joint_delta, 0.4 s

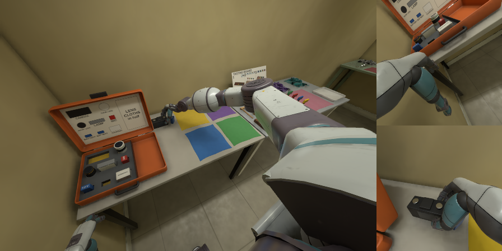R joints 86 46 -104 69 -87 14 -141, 864 -280 852, 7 52 -85, 99 -14 0, 63, tips 21 16 153, 30 99 155, 6 99 155. L joints -17 13 6 136 16 -69 -1, 368 258 803, 0 1 -100, -99 12 0, 119, tips 21 14 152, 30 -130 154, 6 -130 154. Torso joints 542. Base. Head -32 45. Camera 131 -43 1524, 60 -38 -71, -53 -85 0

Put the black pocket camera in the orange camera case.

R551476442530261550738500t500500500i500500500m500499500 Lm500500500
